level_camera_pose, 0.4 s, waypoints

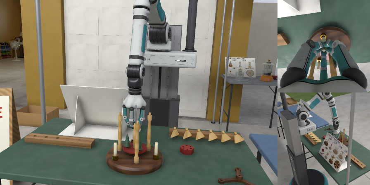R -9 405 1107, 0 100 0, 36 0 -93, 8, tips 0 -11 146, 11 -4 146, 8 10 147, -7 10 146, -11 -4 147. Base. Camera 529, 1 22 98, 100 -3 0
R498601527500600500536500407008t500500500i500500500m500500500r500500500l500500500 B500500500

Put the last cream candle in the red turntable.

R497601527500600500536500407000t500515490i478508484m483481483r515481483l522509484
